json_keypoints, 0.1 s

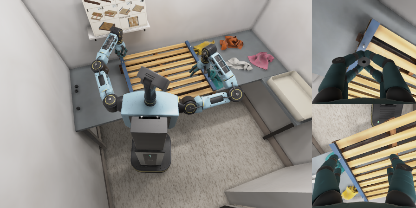R 362 -350 315, 0 0 -100, 0 100 0, 112, tips 19 -66 131, 19 66 131, -19 66 131, -19 -66 131. L 606 260 235, -1 0 -100, 71 -70 -1, 0, tips 19 7 130, 19 -7 130, -19 -9 130, -19 9 130. Base. Camera -395 -27 1245, 47 -1 -88, 2 -100 2
{"right": {"points": [361.8, -350.5, 435.1, 362.3, -416.1, 314.9, 362.3, -284.4, 315.2], "thumb": [18.6, -65.9, 131.2], "index": [18.6, 65.7, 131.2], "middle": [-18.6, 65.7, 131.2], "ring": [-18.6, -65.7, 131.2]}, "left": {"points": [606.8, 260.2, 354.8, 613.0, 253.4, 234.7, 598.7, 267.4, 234.9], "thumb": [19.1, 7.0, 130.4], "index": [18.6, -6.8, 129.9], "middle": [-18.6, -8.6, 129.9], "ring": [-18.6, 8.8, 129.7]}, "base": [0.0, 0.0, 0.000]}

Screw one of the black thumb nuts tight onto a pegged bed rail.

{"right": {"points": [362.1, -350.1, 435.1, 362.3, -415.8, 315.0, 362.4, -284.1, 315.2]}, "left": {"points": [606.4, 261.0, 350.4, 613.4, 254.2, 230.4, 599.2, 268.2, 230.4], "thumb": [18.5, 6.4, 130.3], "index": [18.6, -5.2, 129.4], "middle": [-18.6, -6.5, 129.0], "ring": [-18.6, 7.8, 129.6]}}
